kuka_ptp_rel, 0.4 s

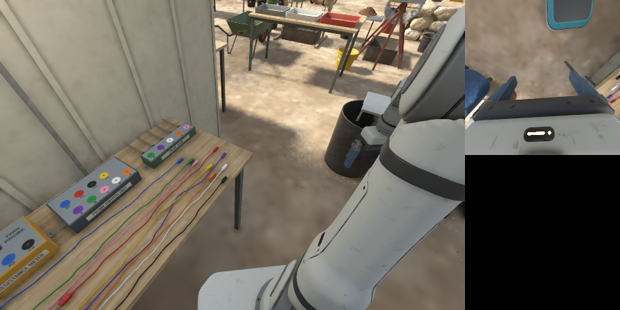R joints 43 10 113 0 57 -43, 382 -299 266, 0 0 -100, 0 100 0, 110. Torso joints 500. Base. Camera 4 142 732, 69 -7 -72, -9 -100 0

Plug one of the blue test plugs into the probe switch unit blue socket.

SET_base({forward 67.9, left -0.1, turn_left 0.09})
